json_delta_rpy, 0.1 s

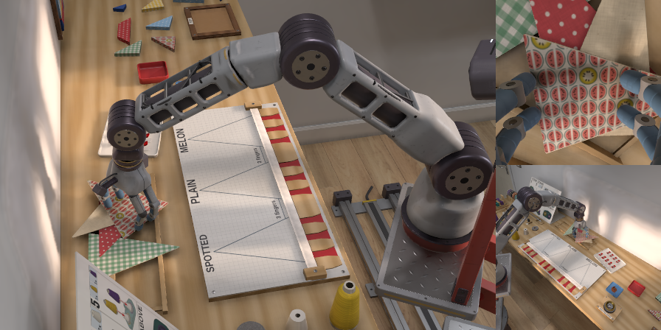R 958 243 36, 12 -3 -99, 94 -31 13, 76, tips 18 -46 147, 18 46 147, -18 46 146, -18 -46 146. Base. Camera 366 1133 1074, 25 -71 -66, -94 -34 1

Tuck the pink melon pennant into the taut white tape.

{"arm": {"position": {"x": 1.4, "y": -0.5, "z": 2.2}}}
